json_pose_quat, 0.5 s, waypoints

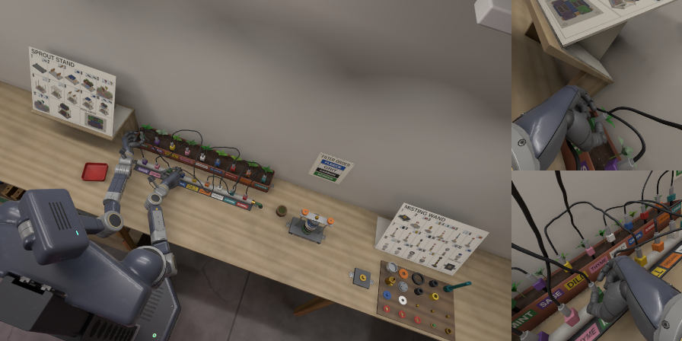R 631 17 70, 70 56 -45, 66 -75 8, 12, tips 17 28 106, 17 67 108, 7 43 71, -10 41 60, -22 40 55. L 736 225 124, 94 -33 -10, -33 -94 2, 13, tips 17 -27 107, 18 -67 108, 6 -44 74, -10 -40 65, -21 -39 61. Base. Camera -71 -465 1471, 53 4 -85, 31 -94 15
{"right": {"position": [0.631, 0.017, 0.070], "rotation": [0.150, -0.789, -0.320, -0.502], "gripper": 0.012, "thumb": [0.017, 0.028, 0.106], "index": [0.017, 0.067, 0.108], "middle": [0.007, 0.043, 0.071], "ring": [-0.010, 0.041, 0.060], "little": [-0.022, 0.040, 0.055]}, "left": {"position": [0.736, 0.225, 0.124], "rotation": [0.119, 0.730, -0.119, 0.662], "gripper": 0.013, "thumb": [0.017, -0.027, 0.107], "index": [0.018, -0.067, 0.108], "middle": [0.006, -0.044, 0.074], "ring": [-0.010, -0.040, 0.065], "little": [-0.021, -0.039, 0.061]}, "base": [0.000, 0.000, 0.000]}

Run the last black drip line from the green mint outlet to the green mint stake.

{"right": {"position": [0.586, 0.031, 0.117], "rotation": [0.149, -0.792, -0.317, -0.500], "thumb": [0.017, 0.028, 0.107], "index": [0.017, 0.066, 0.108], "middle": [0.007, 0.044, 0.074], "ring": [-0.010, 0.041, 0.066], "little": [-0.021, 0.040, 0.059]}, "left": {"position": [0.723, 0.218, 0.195], "rotation": [0.120, 0.730, -0.119, 0.662], "thumb": [0.017, -0.028, 0.106], "index": [0.017, -0.066, 0.107], "ring": [-0.010, -0.041, 0.066]}, "base": [0.000, -0.001, 0.000]}
